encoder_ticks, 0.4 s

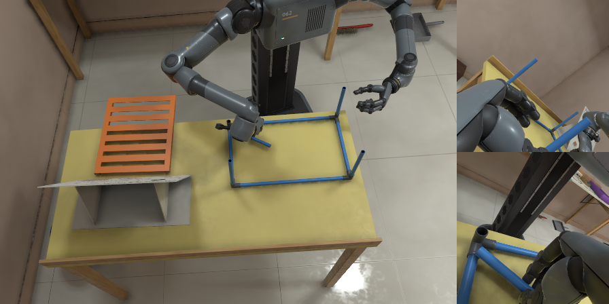R joints 14 72 -18 118 110 -101 -96, 378 -295 813, -1 -1 -100, -73 68 0, 7, tips 17 30 124, 24 54 125, 6 53 124, -13 42 57. L joints -12 57 -7 123 141 -39 3, 421 116 903, -24 -97 1, -97 24 -1, 39, tips 17 -19 123, 26 -75 125, 6 -75 125, -13 -40 66. Torso joints 568. Base. Camera 1136 -541 2051, -50 10 -86, 30 95 -6
2207,2863,1846,3386,3299,895,961,7,17,30,124,24,54,125,6,53,124,-13,42,57,1914,2697,1969,3448,3653,1600,2078,39,17,-19,123,26,-75,125,6,-75,125,-13,-40,66,568,0,0,2048

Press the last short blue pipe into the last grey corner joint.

2268,2881,1776,3332,3304,881,943,0,19,54,117,23,46,121,6,44,120,-13,42,57,1914,2695,1967,3446,3652,1599,2076,40,17,-19,124,26,-75,125,6,-75,125,-13,-40,66,569,0,0,2048
